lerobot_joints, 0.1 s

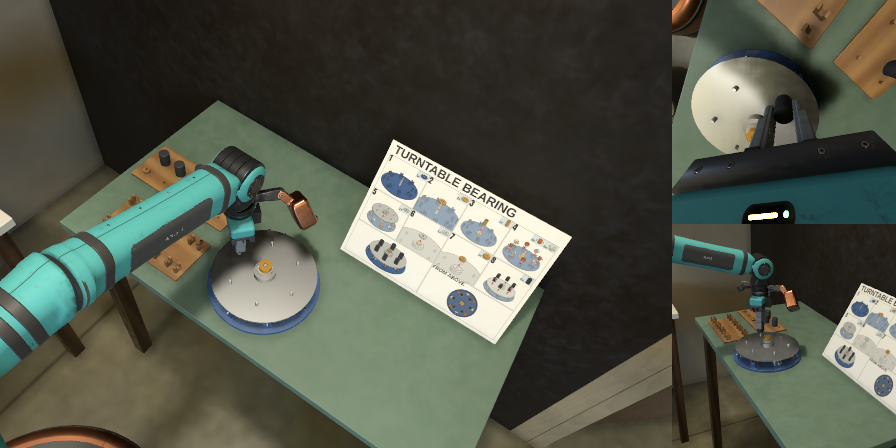R joints -4 4 102 0 74 40, 692 44 895, 0 0 -100, 59 81 0, 24. Camera 246 -393 1847, 53 26 -81, 60 -79 14
{"j1.pos": -3.9, "j2.pos": 4.3, "j3.pos": 101.8, "j4.pos": 0.0, "j5.pos": 73.5, "j6.pos": 40.2, "grip.pos": 22}

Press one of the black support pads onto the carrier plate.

{"j1.pos": -4.0, "j2.pos": 4.3, "j3.pos": 101.9, "j4.pos": 0.0, "j5.pos": 73.4, "j6.pos": 40.2, "grip.pos": 0}
